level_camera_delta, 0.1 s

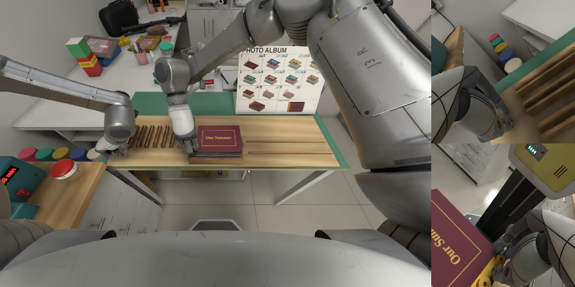R -84 425 295, 0 100 0, 23 0 -97, 20, tips 16 33 134, 26 69 136, 7 69 135, -11 43 71. L -384 514 305, 0 100 0, 100 0 0, 0, tips 17 -41 133, 18 -62 134, 7 -47 79, -11 -44 69. Base. Head 0 55. Camera 538, 0 82 57, 100 0 0

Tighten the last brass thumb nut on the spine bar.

R500500500500500499501t500500500m500501500r500500500 L500505500499500500503t500504501i499496501m500500500r500500500 B500500500 E500500
